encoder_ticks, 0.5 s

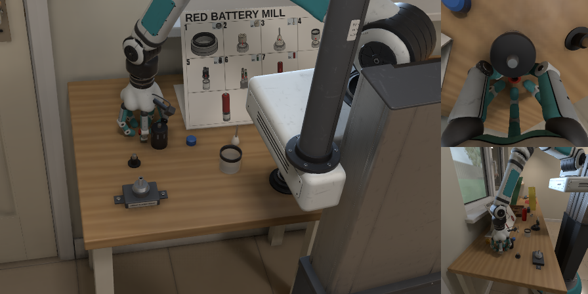R joints -36 71 82 0 27 -30, 520 330 15, 0 0 -100, 41 91 0, 37, tips 0 -27 147, 26 -8 146, 16 21 146, -16 21 146, -26 -8 146. Torso joints 866. Base. Camera -730 631 1149, 68 -28 -68, -32 -95 8
1643,2858,2980,2050,2353,1706,37,0,-27,147,26,-8,146,16,21,146,-16,21,146,-26,-8,146,866,0,0,2048

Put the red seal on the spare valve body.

1643,2858,2988,2050,2344,1707,39,0,-27,147,26,-8,146,16,22,146,-16,22,146,-25,-8,147,866,0,0,2048
